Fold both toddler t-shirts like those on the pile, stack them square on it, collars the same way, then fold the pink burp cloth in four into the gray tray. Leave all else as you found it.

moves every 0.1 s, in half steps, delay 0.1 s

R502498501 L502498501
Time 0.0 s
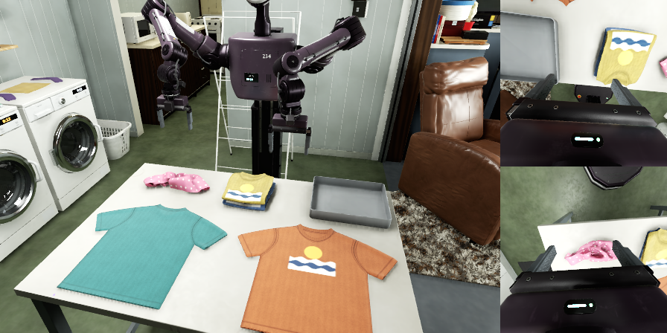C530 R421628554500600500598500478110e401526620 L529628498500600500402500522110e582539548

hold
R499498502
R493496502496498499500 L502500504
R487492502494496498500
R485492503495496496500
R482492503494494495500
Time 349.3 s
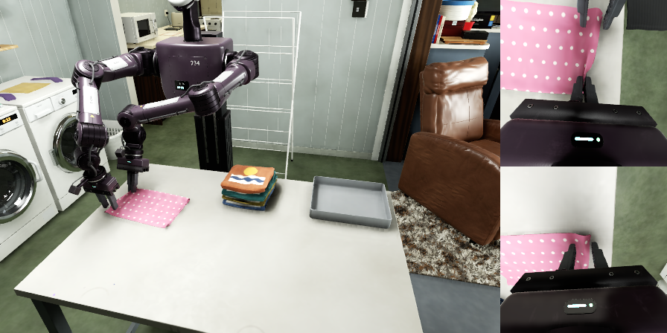C530 R371672481507599512405503531030e354570540 L382673505490591460405503531004e458587520

hold
R506496502502500504497
R510494501503502505500
R513498501502502504500
R511502502
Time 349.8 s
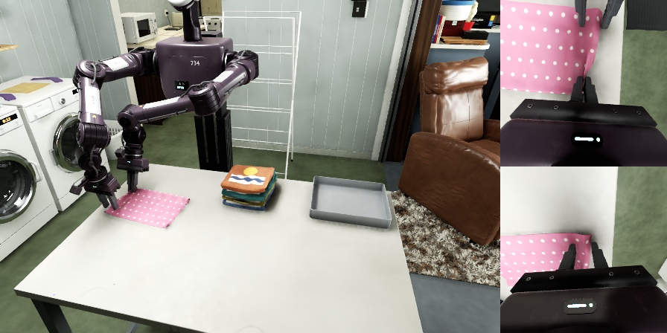C530 R373672480504599513405500532027e357571539 L383673505490591460405503531004e458587520

R506502502
hold
hold
hold
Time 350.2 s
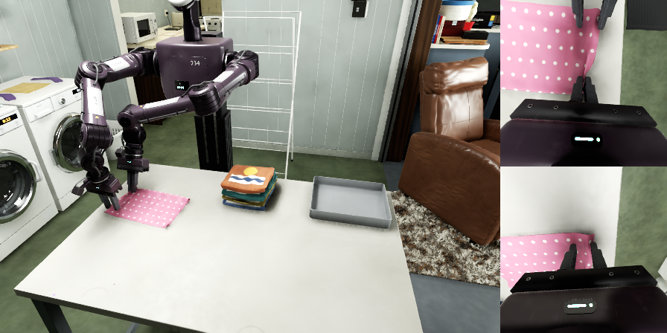C530 R373672480504599513405500532027e357571539 L383673505490591460405503531004e458587520

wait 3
R503500503
R503504503
R502504504
R500502503
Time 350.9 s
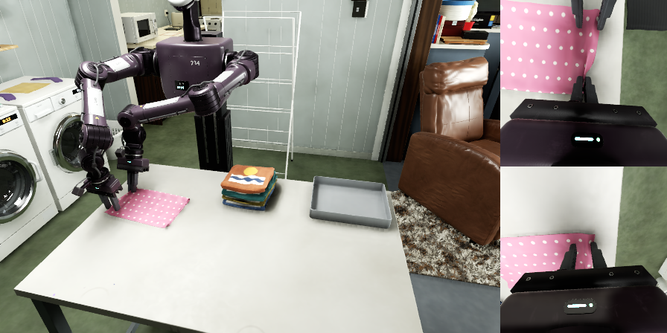C530 R373673480504599513405500532027e357572539 L383673505490591460405503531004e458587520

R500502503
R503504503
R503504503
R502504504
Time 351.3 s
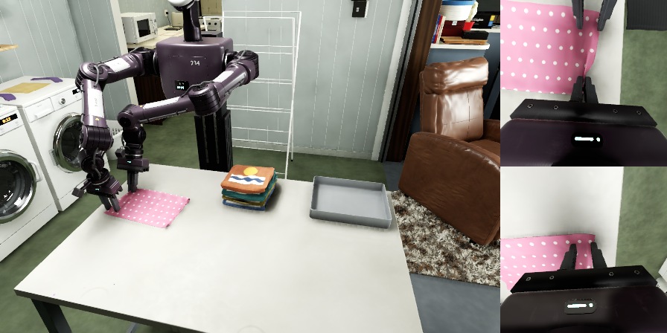C530 R373674480504599513405500532027e358572538 L383673505490591460405503531004e458587520

hold
R502502504500500500490
R502502504500500500490
R502502504500500500490
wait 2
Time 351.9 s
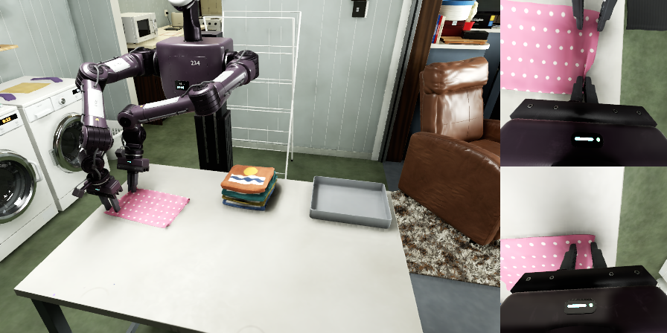C530 R373674480504599513405500532018e358572539 L383673505490591460405503531004e458587520

hold
R505502504500500500494
hold
hold
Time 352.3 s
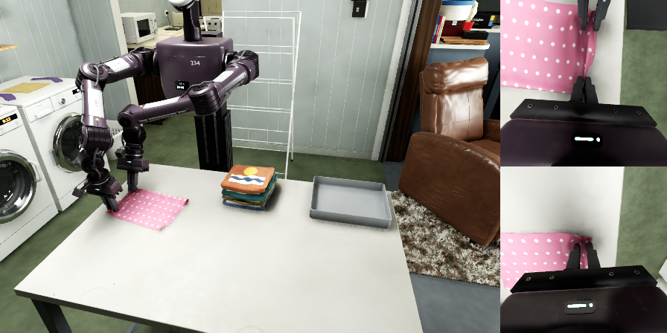C530 R373674480504599513405500532012e357572539 L382673505490591460405503531004e458587520

hold
R502502504502500501495
hold
R503502503500500500503
hold
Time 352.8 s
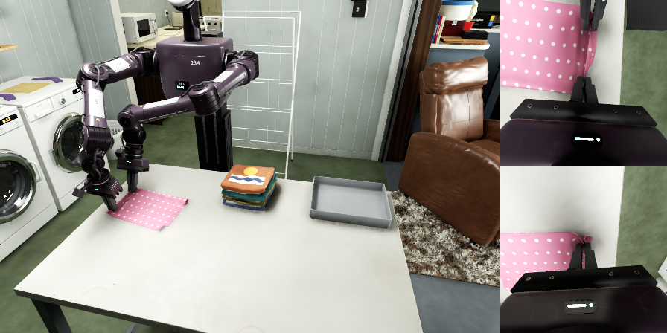C530 R373674480504599513405499532005e358572538 L383673505490591460405503531004e458587520

R502502504500500500495
hold
hold
hold
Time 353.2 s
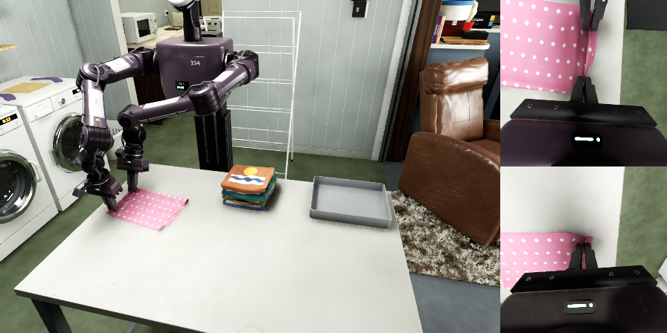C530 R374674480504599513405500532004e358572538 L383673505490591460405503531004e458587520

hold
hold
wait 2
R500494503
R500492503500500500511
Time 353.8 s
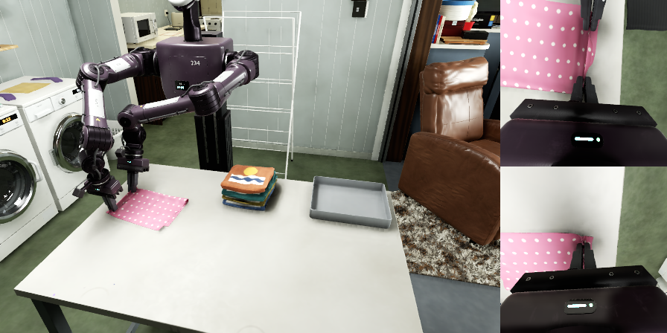C530 R373674480504599514405500532002e358572538 L383673505490591460405503531004e458587520

R497490503
R495490506500500500523
R492492506504506493500
R490494505507510485531
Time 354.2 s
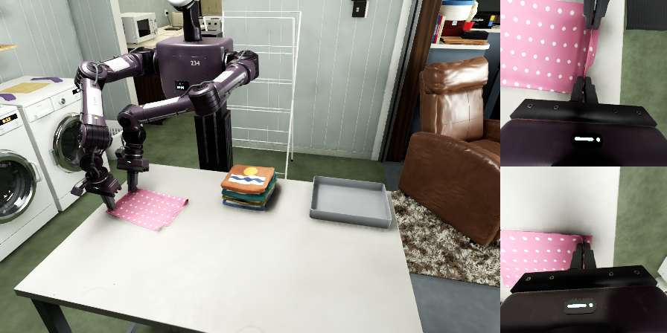C530 R372672481507599515406502533012e357572539 L383673505490591460405503531004e458587520

R490498505506508487500
R493500508
R496498507
hold
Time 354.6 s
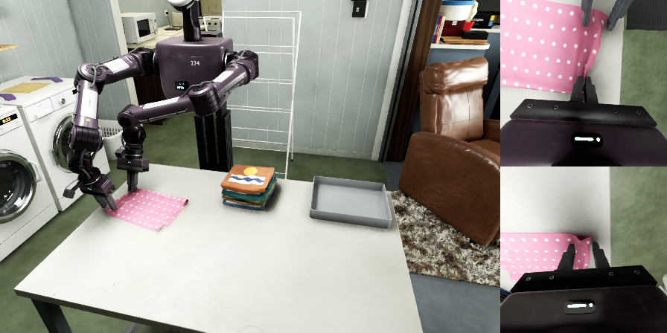C530 R370672481513598517407506537033e356573539 L382673505490591460405503531004e458587520

hold
hold
R502500504
R502506504
R503512503
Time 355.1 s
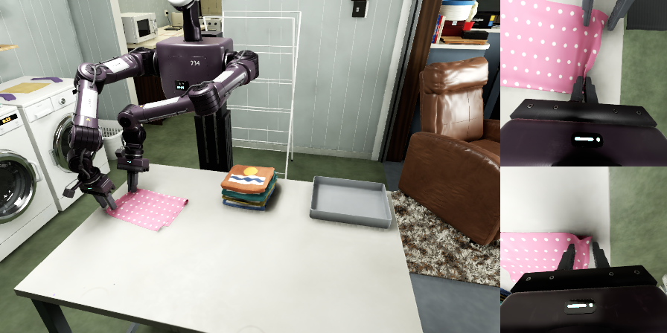C530 R370673481513598517407506537033e356573539 L383673505490591460405503531004e458587520

R503510503
hold
R502500504
R502502504
hold
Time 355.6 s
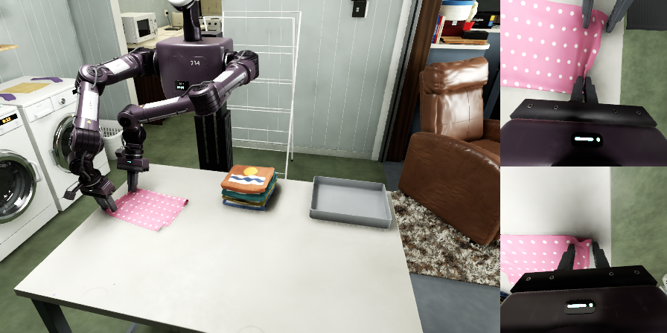C530 R370674481513598517407506537033e356574539 L383673505490591460405503531004e458587520

R502504504
hold
R502504504500500500494
hold
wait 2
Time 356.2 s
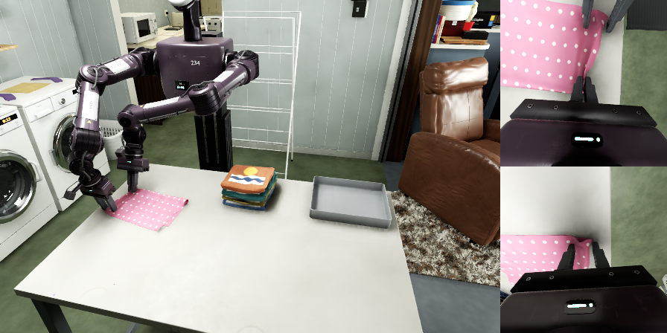C530 R370674481513598517407506537028e356574539 L383673505490591460405503531004e458587520

hold
hold
R505504504500500500495
hold
R505504504500500500495
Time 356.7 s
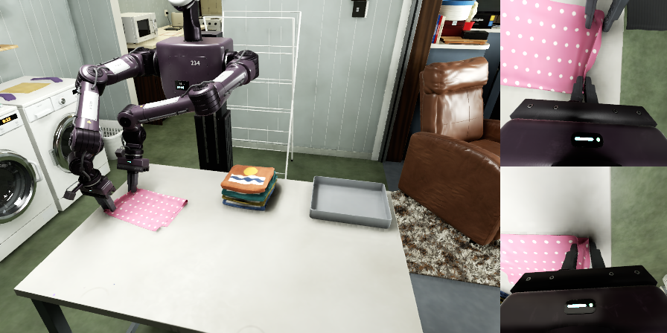C530 R370674481513598517407506537023e356574539 L383673505490591460405503531004e458587520

R509504502
R509506502
R510506504500500497500
R510506504
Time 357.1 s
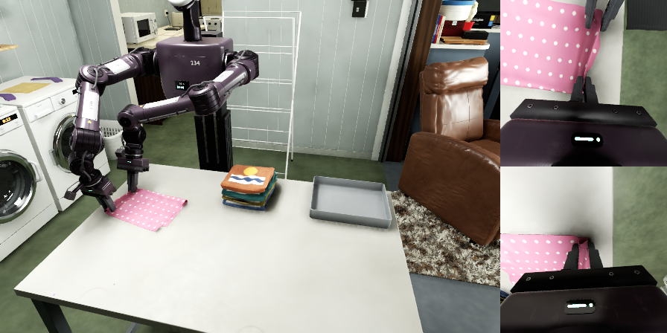C530 R371674481514598516407507537018e357575539 L382673505490591460405503531004e458587520

hold
hold
hold
R507504504
hold
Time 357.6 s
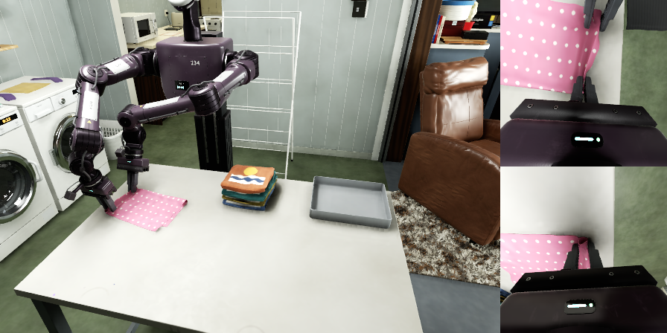C530 R371674480514598516407507537018e357575539 L382673505490591460405503531004e458587520

hold
hold
R502502504500498500506 L502498501500500500504
R499500504500498500512 L502496501
R498494506
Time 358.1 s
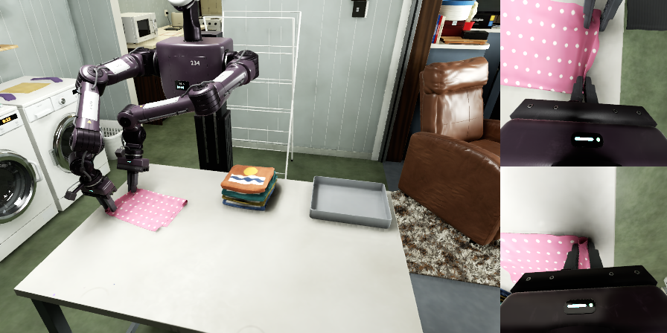C530 R371674480514598516407508536018e357575539 L382673505490591460405503531004e458587520

R495488506500500500514 L503496503
R496482505 L504492501
R498474506500500500507 L507488501
R499468504 L510484501
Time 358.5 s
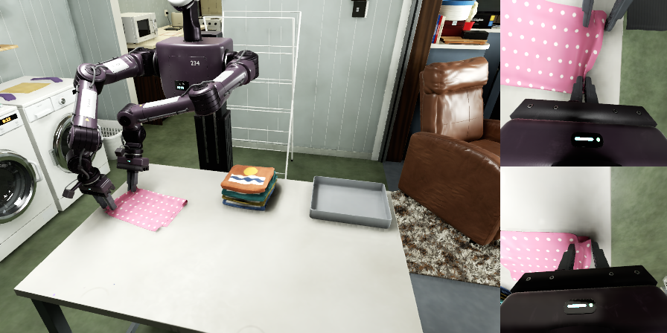C530 R370671481515598516407508536033e355572540 L383671505490591460405503531004e459586519

R499464504 L510480501
R499462504 L511478499
R498464506500502500503 L513476498500502500500
R495466506501508496500 L514474499501506498500
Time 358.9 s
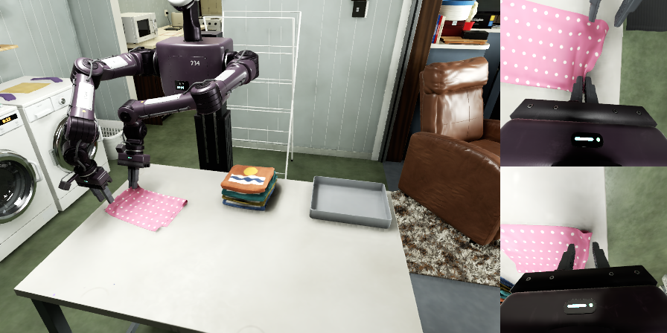C530 R369662481515598516408508537036e353567541 L385666505490591461405503532004e461584518

R492466509499516492500 L516472500504510495500
R491466513501518490500 L517470499504514493500
R488466516501518490500 L520466499502514494500e518466489
R491468519501518490500 L524464497502514494500e518452489
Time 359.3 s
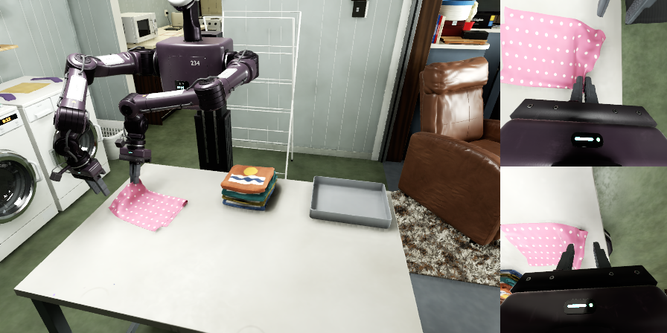C530 R366656483523596514413514548036e345565545 L388660504490593464409506540004e465579516

R490466523502520491503 L527460497504514493500
R488466524502520491500 L528458498505514494500e522448493
R486468525501518490504 L528458498504514495500e522436496
R486468528501518490500e463488537 L530456496502514494500e520438499
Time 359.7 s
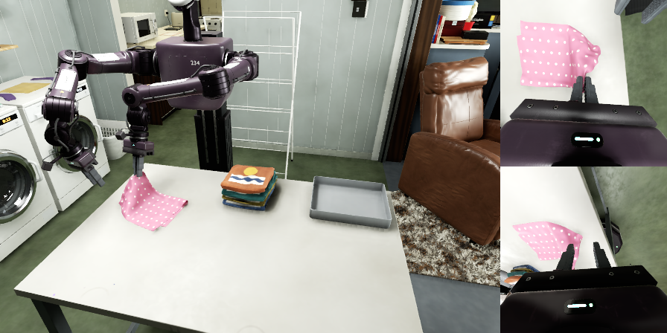C530 R363649488532594511423520560040e335563553 L394652503490594467414509550004e470566514

R487466531501518490500e466482536 L531454498504514493500e521444503
R489468531501518490500 L531454498505514494500e526444504
R489470531502518491503 L531454498505514494500e526444507
R489470531502518491500 L531454498504514493500e523446510
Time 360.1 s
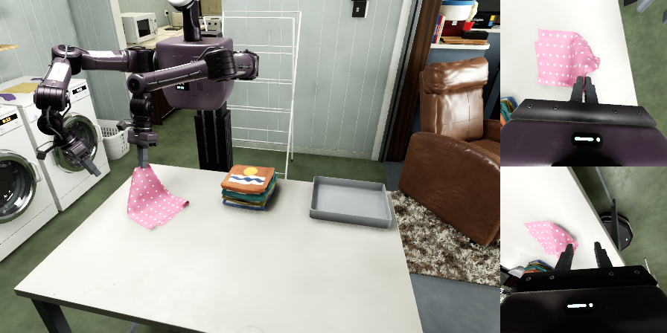C530 R360643494540591507433524571043e326560563 L400642502492595471420511560004e476553515

R494470529501518490500 L531456498502514494500e521448513
R495472530501518490500 L528458498504514495500e522458511
R496472529501518490500 L528458498504512493500e522462511
R499474526501520490500 L527460499504514493500e516466512
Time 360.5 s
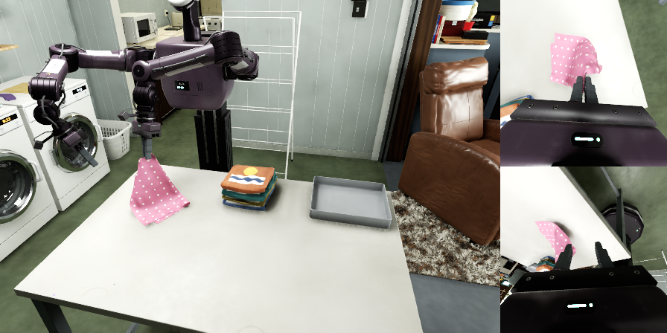C530 R358637500547588501446528579043e319561574 L406633502493596475428513568004e481543518

R503476524502518491503 L524460500502514494500e517464514
R506478524505516491500 L521462500504518495500e516462519
R509478523506516490500 L520464501505520494500e517468517
R509476523508514488500 L521466503505522494500e516478512
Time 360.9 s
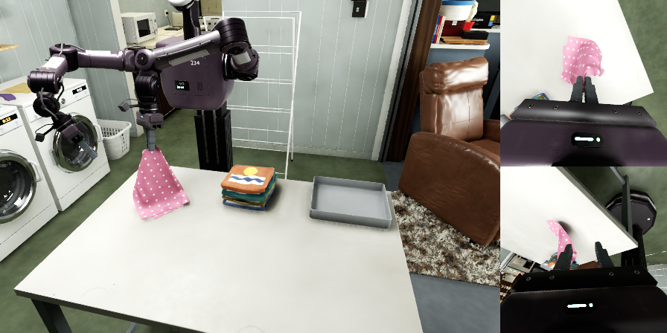C530 R359631505555584496461529587046e315563583 L411624501495598479440514578004e486535521

R507478522509514489500 L522466506505522494500
R509478523509514489500 L520464507505522497500
R512478523509514489500 L521466510505522497500
R512480523509514489500 L523466510505522494500e513472519
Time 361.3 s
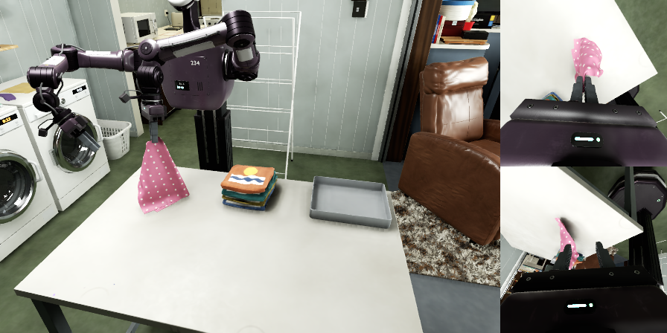C530 R360627509560580496472526592046e313565588 L415617503495598483452512587004e491531523

R510480525508514488500 L522466511505524494500e508464528
R510480525508514488500 L519466511504522495500e509470523
R513480525509514489500 L521468513504522495500
R514480523509514489500 L522468514505522494500
